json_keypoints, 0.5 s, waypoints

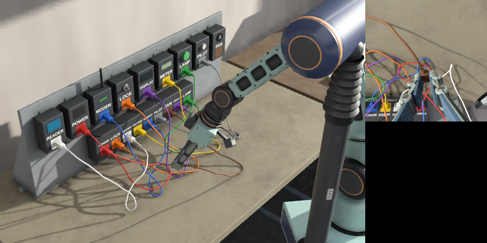R 288 419 148, 18 44 -88, -93 37 0, 15. Base. Camera -996 556 1209, 81 -9 -58, -11 -99 0
{"arm": {"points": [267.4, 366.7, 254.4, 304.5, 412.6, 148.5, 272.2, 425.3, 148.4]}, "base": [0.0, 0.0, 0.000]}

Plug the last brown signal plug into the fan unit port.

{"arm": {"points": [420.1, 268.6, 290.3, 461.0, 314.5, 186.7, 443.9, 324.8, 186.5]}}
